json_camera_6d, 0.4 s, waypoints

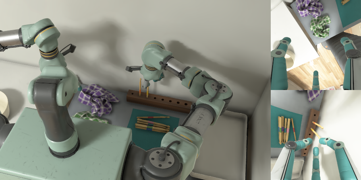R 64 -44 1383, -1 36 93, 46 -83 33, 23, tips 0 -20 147, 17 10 147, -17 10 147. L -283 -23 1186, 0 65 76, 97 18 -15, 142, tips 0 82 147, 71 -41 147, -71 -41 147. Camera 1205, 0 -65 -76
{"right": {"position": [0.064, -0.044, 1.383], "rotation": [-0.889, -0.429, 0.160, 0.458, -0.827, 0.326], "gripper": 0.023, "thumb": [0.000, -0.020, 0.147], "index": [0.017, 0.010, 0.147], "middle": [-0.017, 0.010, 0.147]}, "left": {"position": [-0.283, -0.023, 1.186], "rotation": [0.235, -0.738, 0.633, 0.972, 0.181, -0.151], "gripper": 0.142, "thumb": [0.000, 0.082, 0.147], "index": [0.071, -0.041, 0.147], "middle": [-0.071, -0.041, 0.147]}}

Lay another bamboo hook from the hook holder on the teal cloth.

{"right": {"position": [0.056, -0.058, 1.392], "rotation": [-0.968, -0.202, 0.146, 0.231, -0.949, 0.213], "gripper": 0.023, "thumb": [0.000, -0.020, 0.146], "index": [0.017, 0.009, 0.147], "middle": [-0.017, 0.010, 0.147]}, "left": {"position": [-0.283, -0.023, 1.186], "rotation": [0.235, -0.738, 0.633, 0.972, 0.180, -0.150], "gripper": 0.142, "thumb": [0.000, 0.082, 0.147], "index": [0.071, -0.041, 0.147], "middle": [-0.071, -0.041, 0.147]}}
